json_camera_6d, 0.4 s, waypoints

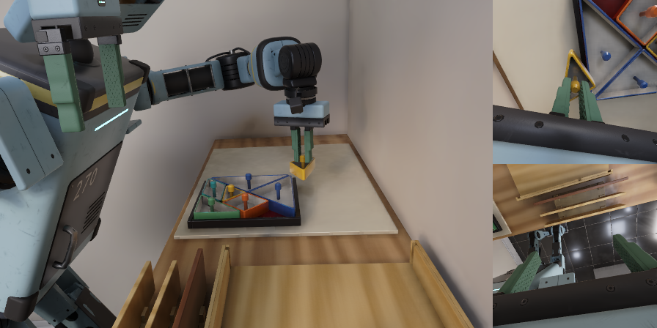R -164 -63 477, 6 94 32, -8 33 -94, 110. L 126 -17 966, 8 94 32, -89 -8 44, 14. Base. Camera 1315, -6 -95 -32
{"right": {"position": [-0.164, -0.063, 0.477], "rotation": [0.995, -0.034, -0.091, -0.075, 0.326, -0.943], "gripper": 0.110}, "left": {"position": [0.126, -0.017, 0.966], "rotation": [-0.444, 0.321, -0.836, -0.893, -0.079, 0.444], "gripper": 0.014}, "base": [0.000, 0.000, 0.000]}

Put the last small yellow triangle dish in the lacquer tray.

{"right": {"position": [-0.164, -0.063, 0.476], "rotation": [0.995, -0.034, -0.091, -0.075, 0.326, -0.942], "gripper": 0.110}, "left": {"position": [0.085, 0.002, 0.915], "rotation": [-0.883, 0.203, -0.423, -0.465, -0.252, 0.849], "gripper": 0.008}, "base": [0.000, 0.000, 0.000]}
